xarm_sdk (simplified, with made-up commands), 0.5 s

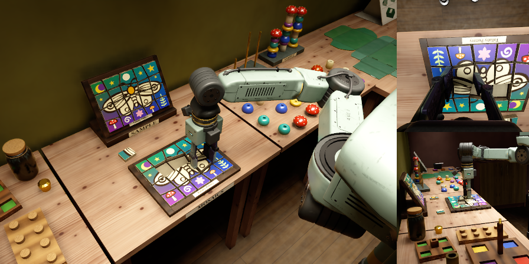R 582 -11 731, 1 0 -100, 10 100 0, 41. Base. Camera 151 433 1418, 52 -51 -69, -68 -73 3
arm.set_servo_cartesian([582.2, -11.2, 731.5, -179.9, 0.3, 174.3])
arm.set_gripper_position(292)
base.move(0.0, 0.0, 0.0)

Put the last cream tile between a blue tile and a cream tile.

arm.set_servo_cartesian([582.2, -11.0, 727.6, -179.9, 0.3, 174.3])
arm.set_gripper_position(401)
base.move(0.0, 0.1, 0.0)
